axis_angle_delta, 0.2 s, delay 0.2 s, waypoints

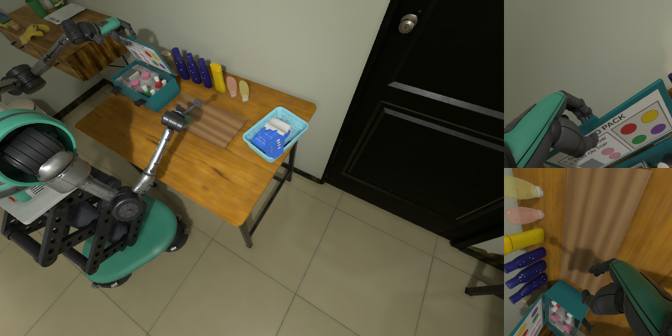R 512 -255 855, 54 84 -7, 20 -21 -96, 43, tips 18 50 120, 21 107 124, 4 110 125, -10 40 66, -22 39 59. L 675 86 979, 48 -4 -87, -87 9 -49, 19, tips 15 -30 124, 24 -64 125, 7 -64 125, -10 -40 66, -21 -39 60. Base. Camera 47 -903 1528, 43 30 -86, 47 -88 -7

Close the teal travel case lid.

right position: 0.0 0.0 -0.1; rotation: -0.35 -0.93 -0.09 0.2; gripper: 4.3; thumb: 0.0 0.0 0.0; index: 0.0 0.2 0.0; middle: 0.0 0.0 0.0; ring: 0.0 0.0 0.0; little: 0.0 0.0 0.0
left position: -0.5 0.0 -0.2; rotation: -0.28 -0.76 -0.58 0.4; thumb: 0.0 0.0 0.0; index: 0.0 0.0 0.0; middle: 0.0 0.0 0.0; ring: 0.0 0.0 0.1; little: 0.0 0.0 0.0
base: 0.0 0.0 0.0
